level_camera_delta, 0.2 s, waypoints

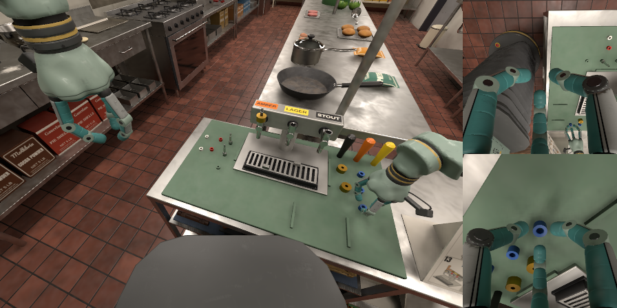R 422 540 273, 0 100 0, -100 0 9, 32, tips 0 -25 146, 20 12 146, -21 12 146. L -229 237 272, 0 100 0, -17 0 99, 28, tips 0 22 147, 19 -11 146, -19 -11 146. Base. Head 0 48. Camera 1384, 0 74 67, 100 0 0

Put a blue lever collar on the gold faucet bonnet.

R500515500500500500489t500500501i501501500m499501501 L500500500500500500499t500499500i500500500m500500500 B500500500
